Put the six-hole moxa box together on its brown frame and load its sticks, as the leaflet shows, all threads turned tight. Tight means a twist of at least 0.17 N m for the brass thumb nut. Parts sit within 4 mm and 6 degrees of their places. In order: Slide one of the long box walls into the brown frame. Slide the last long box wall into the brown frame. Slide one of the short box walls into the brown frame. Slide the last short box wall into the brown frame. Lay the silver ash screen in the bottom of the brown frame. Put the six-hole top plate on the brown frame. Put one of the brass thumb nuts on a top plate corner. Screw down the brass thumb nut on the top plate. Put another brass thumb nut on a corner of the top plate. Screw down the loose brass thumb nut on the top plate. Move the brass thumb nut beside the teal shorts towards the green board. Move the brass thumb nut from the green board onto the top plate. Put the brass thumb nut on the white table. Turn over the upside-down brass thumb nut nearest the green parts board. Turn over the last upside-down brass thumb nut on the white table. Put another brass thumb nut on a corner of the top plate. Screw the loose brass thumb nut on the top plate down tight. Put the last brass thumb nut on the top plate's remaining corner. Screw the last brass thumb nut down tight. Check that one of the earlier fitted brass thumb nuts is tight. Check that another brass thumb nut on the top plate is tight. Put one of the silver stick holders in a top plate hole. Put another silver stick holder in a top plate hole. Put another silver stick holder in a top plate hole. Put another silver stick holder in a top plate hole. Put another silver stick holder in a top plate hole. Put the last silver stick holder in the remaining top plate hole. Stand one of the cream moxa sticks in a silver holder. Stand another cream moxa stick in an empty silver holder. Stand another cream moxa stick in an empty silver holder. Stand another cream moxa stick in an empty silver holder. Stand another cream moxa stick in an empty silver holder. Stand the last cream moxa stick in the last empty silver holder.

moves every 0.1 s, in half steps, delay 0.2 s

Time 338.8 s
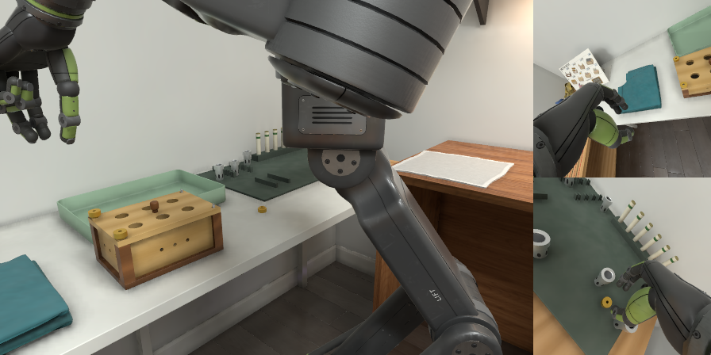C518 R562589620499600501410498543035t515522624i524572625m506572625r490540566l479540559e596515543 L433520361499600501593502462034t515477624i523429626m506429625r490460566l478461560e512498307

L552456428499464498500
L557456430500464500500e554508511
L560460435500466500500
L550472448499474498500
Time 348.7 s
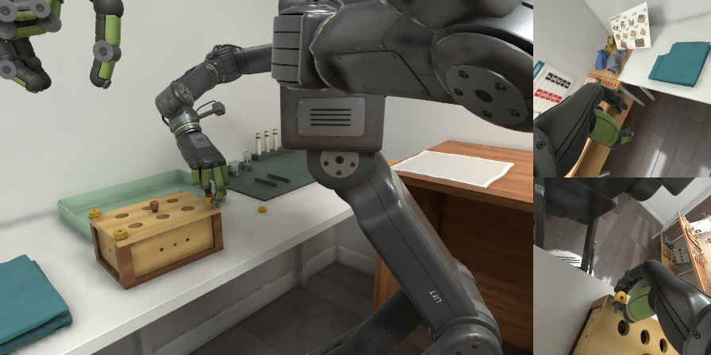C518 R465574446500600499563499423016t515530624i524558625m506562625r490543556l478542551e468511533 L456504332499600500599501513034t515477624i523429626m506429625r490460566l478461560e537501311

Rt500516495
hold
R500498504
R500502509499500503500
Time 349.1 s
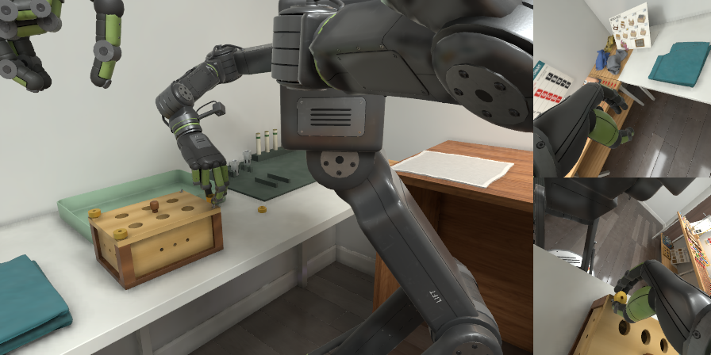C518 R465575446500600499563499423016t515530624i524558625m506562625r490543556l478542551e468511534 L456504332499600500599501513034t515477624i523429626m506429625r490460566l478461560e537501311

R500506509
R502508504
R501508502
R501508502
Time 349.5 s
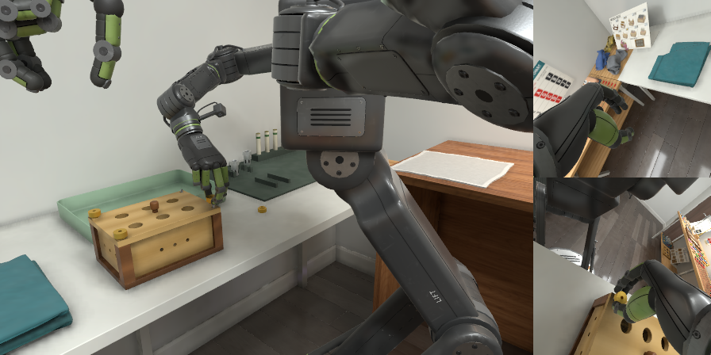C518 R465576447498600498563500423016t515530624i524558625m506562625r490543556l478542551e469511535 L456504332499600500599501513034t515477624i523429626m506429625r490460566l478461560e537501311

R501506502
R501508502
R501510502
hold
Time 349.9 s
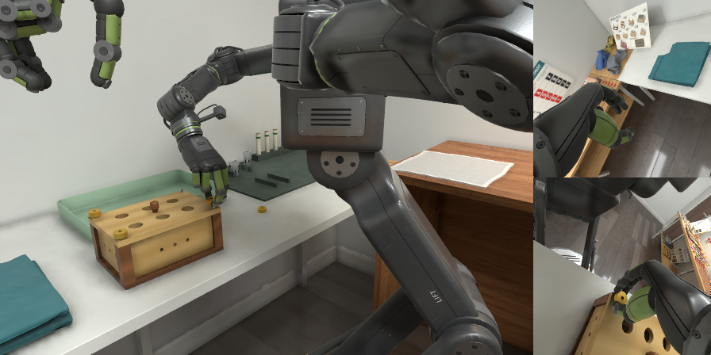C518 R465577447498600498563500423015t515530624i524558625m506562625r490543556l478542551e469512534 L456504332499600500599501513034t515477624i523429626m506429625r490460566l478461560e537501311

hold
hold
Rt500517495i500498499
R501500502500514500500
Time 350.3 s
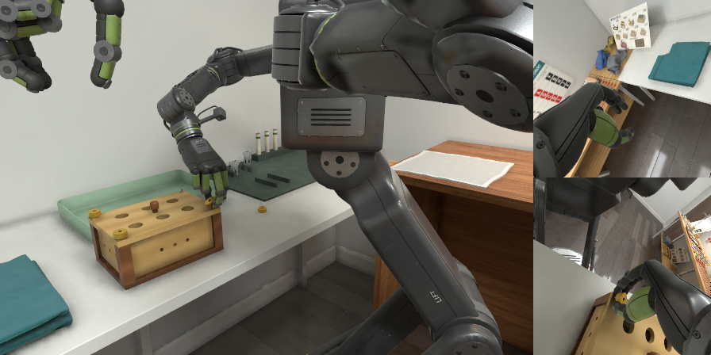C518 R465578447499600498563500423015t515530624i523557625m506562625r490543556l478542551e469513534 L456504332499600500599501513034t515477624i523429626m506429625r490460566l478461560e537501311

R501502502501540497500
R501502502501560497500
R503502501500570500500t500515495e519470533
R503502501500572500500
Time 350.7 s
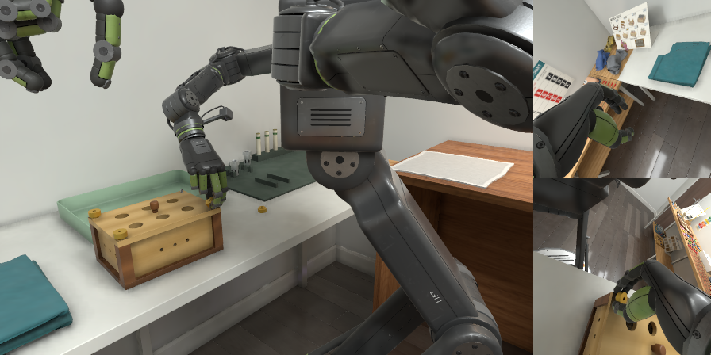C518 R465578447500600499547499412015t515530624i524557624m506563625r490543556l478542551e470512537 L456504332499600500599501513034t515477624i523429626m506429625r490460566l478461560e537501311

R503502501499570498500e523506529
R504502498499570498500e535562530
R502502499500574500500
R501502502501578502500
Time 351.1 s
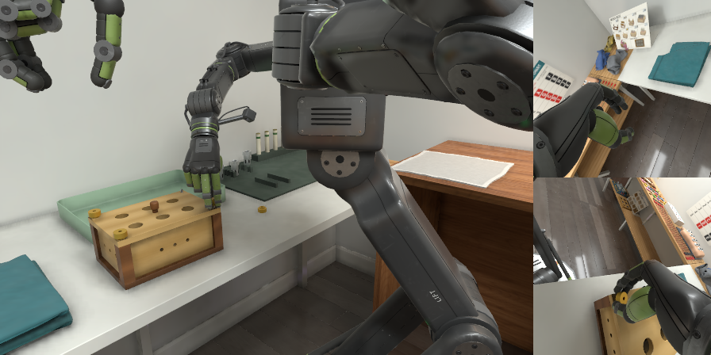C518 R465578447500600499497499400015t515530624i524557624m506563625r490543556l478542551e474509543 L456504332499600500599501513034t515477624i523429626m506429625r490460566l478461560e537501311

R498500501501574502500
R497500499498566501500
R498500501498540501500
R498500501498516501500
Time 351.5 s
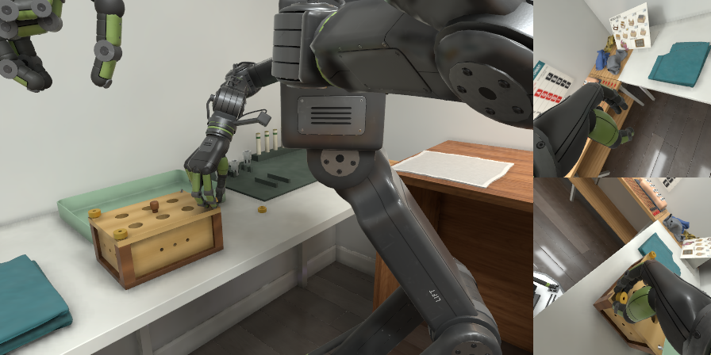C518 R465578447500600499446499416015t515530623i524557624m506563625r490543556l478542551e480523545 L456504332499600500599501513034t515477624i523429626m506429625r490460566l478461560e537500311

hold
hold
R498498505500494500500t500511497i499499500m500492497
R498498505500482500500t500504499i500499500m500497499
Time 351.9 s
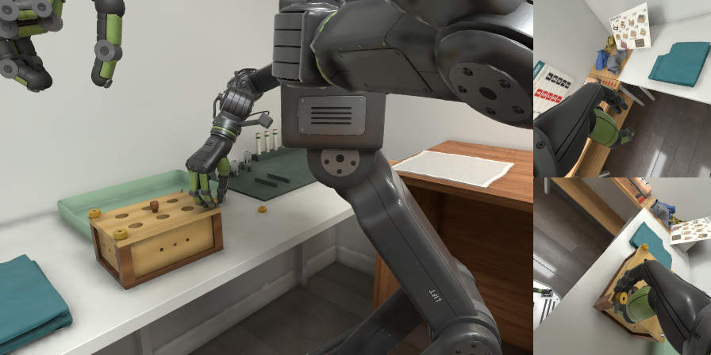C518 R465578447500600498435498424015t515530624i524557624m506563625r490543556l478542551e481528544 L456504332499600500599501513034t515477624i523429626m506429625r490460566l478461560e537500311

R498498505500456500500t500499500i500501500m500501500
R498498505500434500500t500497500i500503500m500503500
R499498503499428498500t500495500i500505500m500505500
R499496503499430498500t500494500i500510500m500506500r500498503l500499504e469424486
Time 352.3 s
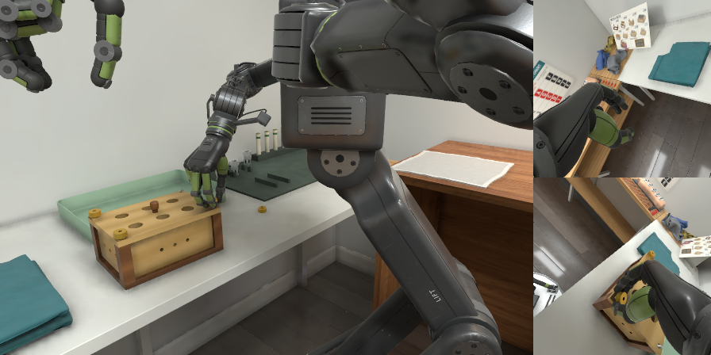C518 R465577447500600499455499411018t515528624i524558625m506564625r490543556l478542551e481524546 L456504332499600500599501513034t515477624i523429626m506429625r490460566l478461560e537500311

R498496501498432501500t500497500m500504500r500499503l500499503
R498498501498432501500i500506500m500501500r500498507l501498505
R499498503500430500500t500500501i500503501r500500504l500500503
R501498502499424498500r500500504l500500503
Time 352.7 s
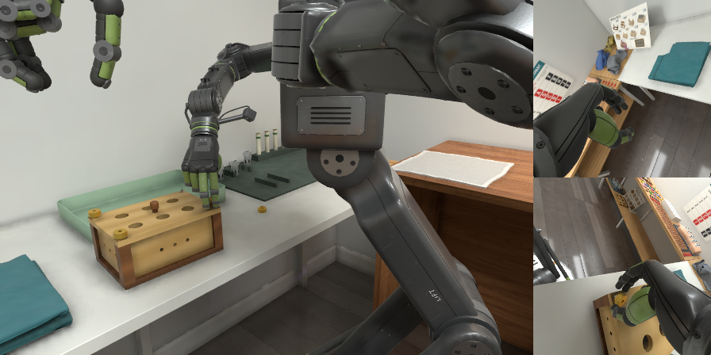C518 R464577447500600499506499400031t515523624i524568625m506570625r490542559l478540554e475509544 L456504332499600500599501513034t515477624i523429626m506429625r490460566l478461560e537500311

R500498500497416499500r500500502l500500502
R500498500497412499500r500500502
R500498500500410500500t500504500i500495500m500497500r500499502l501499502
R500500500500414500500t500506500i500494500m500496500r500499502e464504426
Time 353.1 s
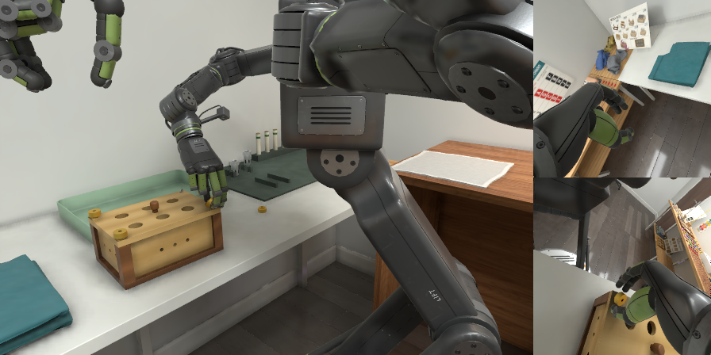C518 R464577447500600499560499420031t515523625i524570626m506570625r490541564l478540557e470513536 L456504332499600500599501513034t515477624i523429626m506429625r490460566l478461560e537500311

R500502500500420500500t500506500i500494500m500495500
R501500502500442500500t500501500i500494500m500495500
R503500501501470502500m500498500
R504500503501494502500t501508498i499497499m500499499r500500499
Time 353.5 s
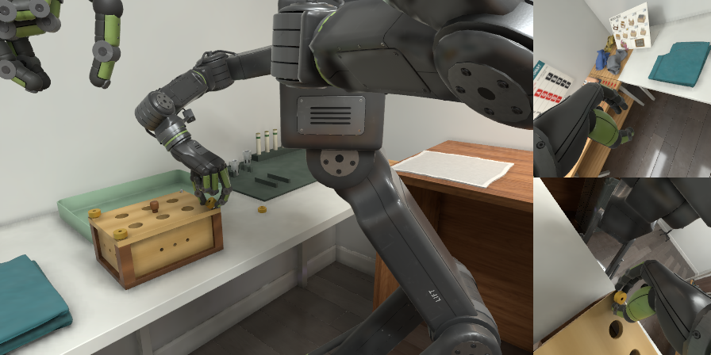C518 R464578447501600499596499470022t515527625i524564626m506565625r490540566l479539559e463515521 L456504332499600500599501513034t515477624i523429626m506429625r490460566l478461560e537500311

R502500504500514500500t501514496i499496498m500497498r500500497l501501498
R501500502500544500500t501512497i499498498e512498534
R501498502501574502500i499497499m500494498r500500497l501500497
R504498503500588500500t500510498i499496499m500493498r500500497l500500498e532496569
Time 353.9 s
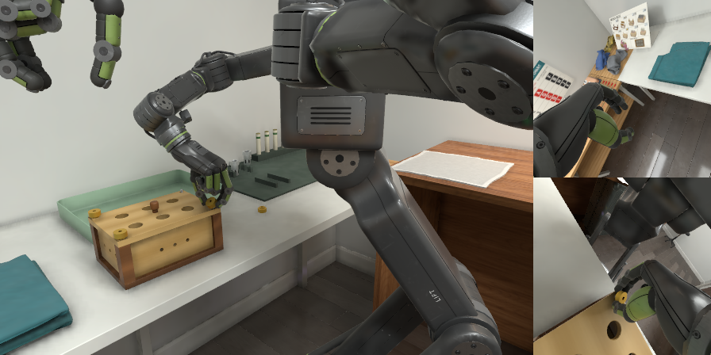C518 R464578447500600499595499469017t515531624i523560625m506565625r490540564l479539558e462515519 L456504332499600500599501513034t515477624i523429626m506429625r490460566l478461560e537500311

R504498503498592501500t500511497l500500498
R503498501500592500500t501510497i500497499r500500497l500500498e534482561
R501498502500590500500t501512497i500496499m499492497l500501498
R501498502500582500500t501514496r500501497l500501498
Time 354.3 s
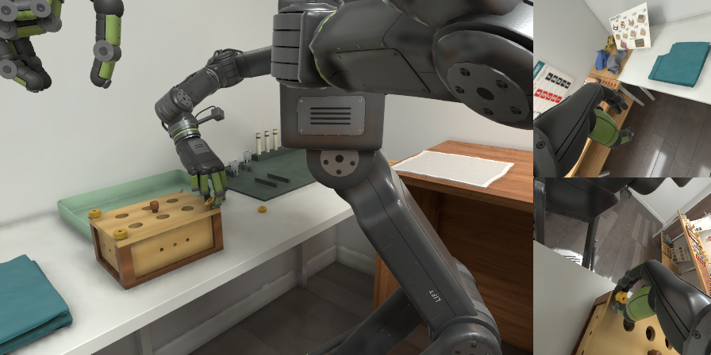C518 R464578447500600499548499412016t515531624i523559624m507565625r490540561l479540555e471512537 L456504332499600500599501513034t515477624i523429626m506429625r490460566l478461560e537500311

R504498500500574500500t501515495i499495498m499491496l500501498
R506498499500570500500r500501498l500501498e524522526
R505500497499572498500t502516495m500490496r500501498l500501498e537580526
R502500499500576500500e543608515
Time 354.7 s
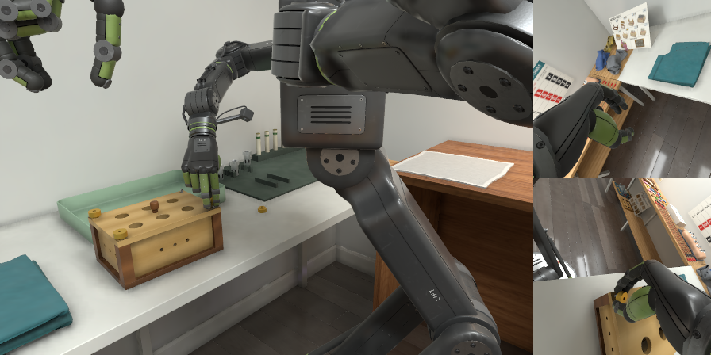C518 R465577448500600499499499400015t515531624i523558624m506565625r490541558l478541553e474508543 L456504332499600500599501513034t515477624i523429626m506429625r490460566l478461560e537500312

R501500502501576502500
R498500501501570502500i500497500r500502499
R498498501500546500500
R498498501500518500500
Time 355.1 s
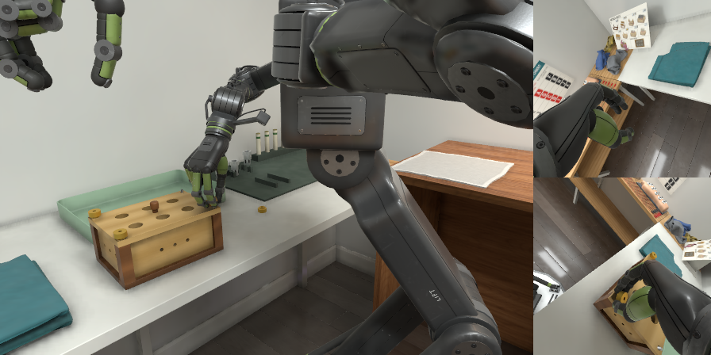C518 R465578447501600498447499415014t515531624i523557624m506564625r490542556l478542551e482526546 L456504332499600500599501513034t515477624i523429626m506429625r490460566l478461560e537501311

hold
hold
R498500501501494502500t500513496m500492497
R498500501501482502500t500506499i500499500m500496499
